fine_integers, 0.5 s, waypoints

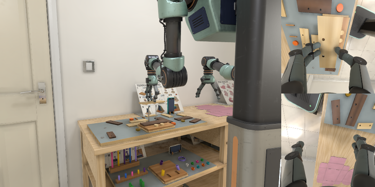R 467 -192 187, 0 0 -100, 87 50 0, 126, tips 0 -75 146, 12 74 147, -12 74 147. L 440 208 188, 0 0 -100, -96 -27 0, 36, tips 0 26 145, 12 -27 146, -12 -27 146. Base. Camera -530 491 326, 97 -21 -10, -21 -98 -2
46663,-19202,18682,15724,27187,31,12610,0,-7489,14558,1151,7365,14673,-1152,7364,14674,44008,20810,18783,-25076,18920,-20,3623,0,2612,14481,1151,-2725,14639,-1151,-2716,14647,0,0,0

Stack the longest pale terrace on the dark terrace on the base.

46667,-19173,18681,15724,27186,31,12610,0,-7487,14560,1151,7360,14675,-1152,7360,14675,43718,20024,17788,-24982,19102,80,2176,0,708,13784,1151,-1131,14144,-1152,-1123,14152,-4,-10,-5
